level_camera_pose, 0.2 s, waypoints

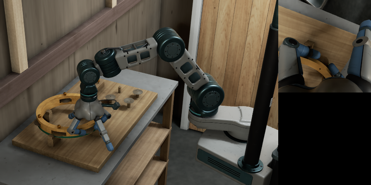R -143 1016 1368, 1 100 0, -76 1 -65, 37, tips 0 -28 128, 124 0 138, 0 28 128, -124 0 138. Camera 1928, 2 52 86, 100 -4 0
R464754592501600500424501435037t500500500i500500500m500500500r500500500

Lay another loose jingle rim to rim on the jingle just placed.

R465753591501600500424501435038m500501500r499500500
